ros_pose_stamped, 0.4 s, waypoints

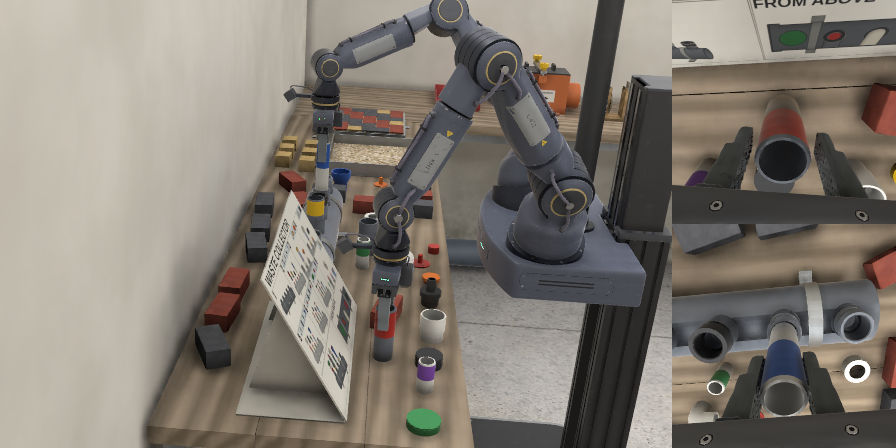R 561 -186 235, 0 -1 -100, 0 -100 1, 31. L 387 350 90, 0 -1 -100, -13 -99 1, 52. Base. Camera 415 1753 859, 5 -92 -38, -100 -7 5
right_pose: {position: {x: 0.5610, y: -0.1862, z: 0.2348}, orientation: {x: 1.000, y: 0.001, z: 0.001, w: 0.003}}
right_gripper: {position: 0.0310}
left_pose: {position: {x: 0.3865, y: 0.3501, z: 0.0901}, orientation: {x: 0.998, y: -0.066, z: -0.001, w: 0.003}}
left_gripper: {position: 0.0521}
base: {forward: 0.0000, left: 0.0000, turn_left: 0.000}

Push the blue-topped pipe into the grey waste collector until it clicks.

right_pose: {position: {x: 0.5608, y: -0.1860, z: 0.2107}, orientation: {x: 1.000, y: 0.000, z: 0.000, w: -0.001}}
right_gripper: {position: 0.0000}
left_pose: {position: {x: 0.3860, y: 0.3505, z: 0.0774}, orientation: {x: 0.998, y: -0.066, z: 0.000, w: 0.002}}
base: {forward: -0.0002, left: 0.0001, turn_left: 0.000}
